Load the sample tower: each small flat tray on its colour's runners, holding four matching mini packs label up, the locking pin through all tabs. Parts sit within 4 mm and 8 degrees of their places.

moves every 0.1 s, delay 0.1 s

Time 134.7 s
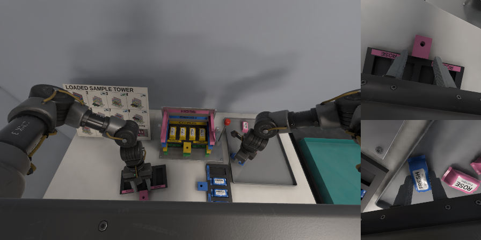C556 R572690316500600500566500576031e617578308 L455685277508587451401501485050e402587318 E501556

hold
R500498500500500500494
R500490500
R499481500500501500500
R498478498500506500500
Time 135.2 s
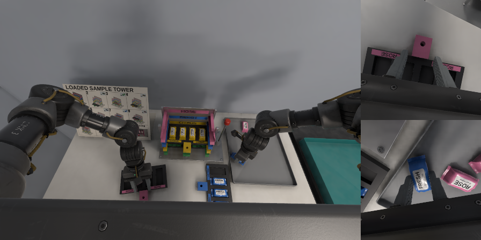C556 R572688316500600500566500575031e617577308 L455685277508587451401500485050e402587318 E501556

R497480496500512500500
R494485493499523500500
R490490491499533500500
R488493490500538500500e494503503
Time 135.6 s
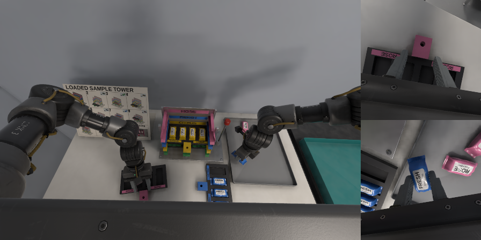C556 R570680314499600500582501558031e619573308 L455685277508587451401500485050e402587318 E501556

R487494490500539500500
R487495490500539500500
R486497490499539500500
R486499491499539500500
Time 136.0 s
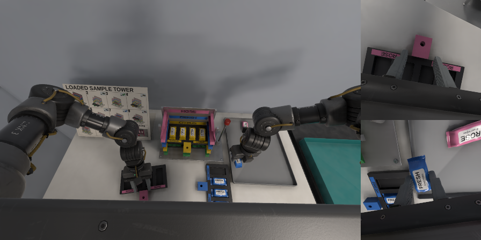C556 R565678310499600500600501506031e617574309 L455684277508587451401501485050e402587318 E501556

R486500491500538499500
R485501491500538499500e487509506
R484503492500539500500e486509506
R483505492500539500500
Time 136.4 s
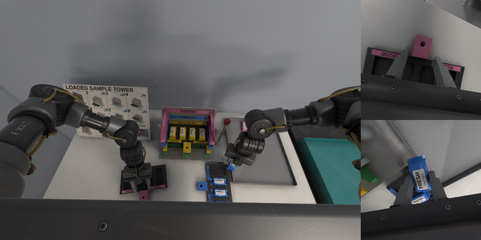C556 R559678306500600500588500453031e613578311 L455684277508587451401500485050e401587318 E501556

R483506492500538500500
R482507493500539500500
R482509493499539500500
R481510494500539500500
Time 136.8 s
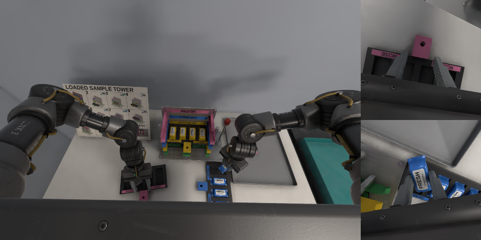C556 R552681303500600500550500413031e607584312 L455684277508587451401500485050e401586318 E501556

R482510493500538500500e482515502
R484508494500532500500e485511502
R488506496500524500500
R494504498500514500500
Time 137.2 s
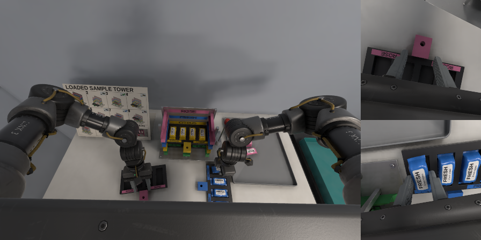C556 R545684301500600500503500400031e600590313 L455684277508587451401501485050e402587318 E501556

R498502499
hold
hold
hold
R500504499500499500500
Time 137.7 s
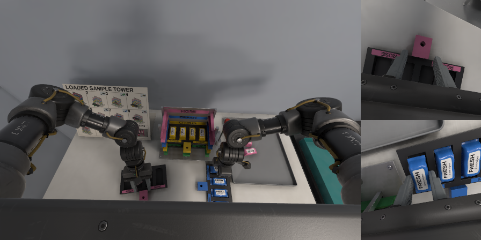C556 R543685300500600500495500400031e599592313 L455685277508587451401500485050e401587318 E501556

R501509499500498500500
R501512499
R500511500
hold
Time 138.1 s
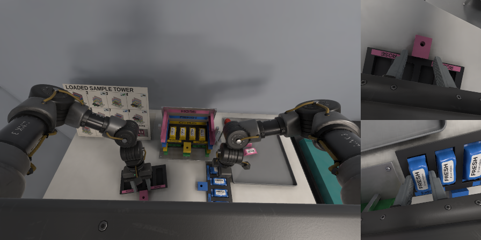C556 R544688300500600500497500400031e599593312 L455685277508587451401501485050e402587318 E501556

R500502500500500500515
R500500500500500500509
hold
hold
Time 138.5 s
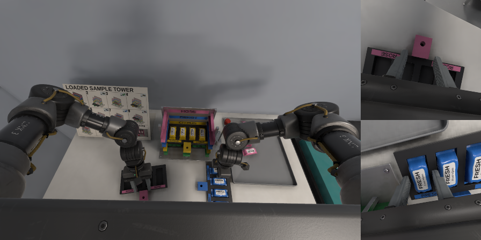C556 R544690300500600499497499400046e599595311 L455685277508587451401501485050e402587318 E501556

hold
hold
R500498500
R500492500
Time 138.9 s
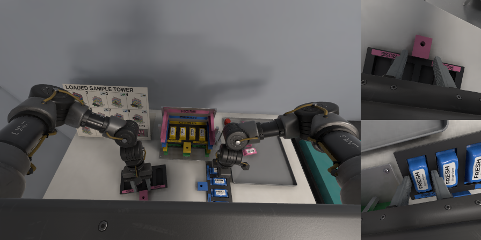C556 R544690300500600499497499400040e599595311 L455685277508587451401500485050e402587318 E501556

R500487500
R500487500
R499490498
R494489493500499500500
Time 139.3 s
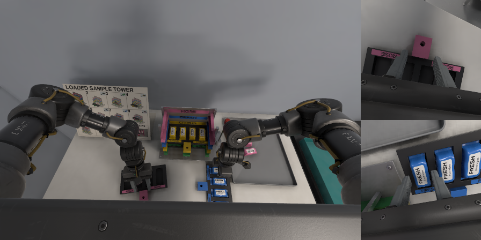C556 R544685300500600500497500400040e599592312 L455685277508587451401500485050e402587318 E501556

R485487485500498500510e481496511
R470490471500498500500e456497518
R458496460500498500500e433501520
R460504463500501500500e432504513
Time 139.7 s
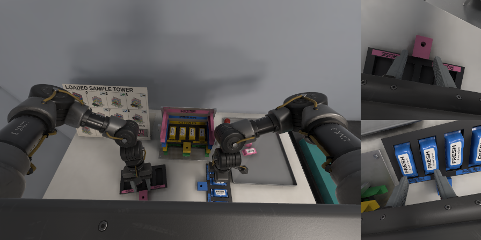C556 R535681292499600500499500400050e590591316 L455684277508587451401500485050e401587318 E501556

R470510474500504499500
R484508486
hold
hold
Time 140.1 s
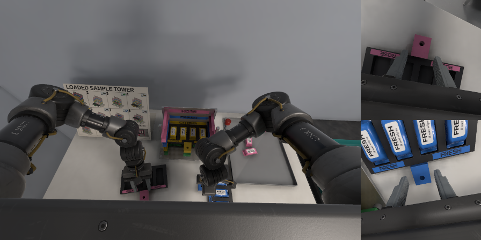C556 R525684282500600500496500400050e570594319 L455685277508587451401501485050e402587318 E501556

hold
hold
R499509500
R500519499
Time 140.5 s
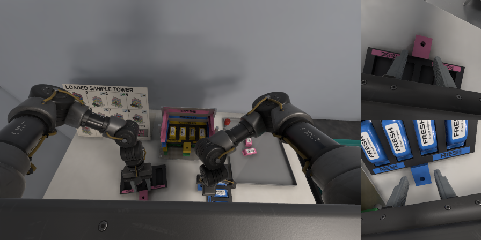C556 R525684282500600500496500400050e569594319 L455685277508587451401501485050e402587318 E501556

R502523499
R502519500
R501512500
R499504500500500501470
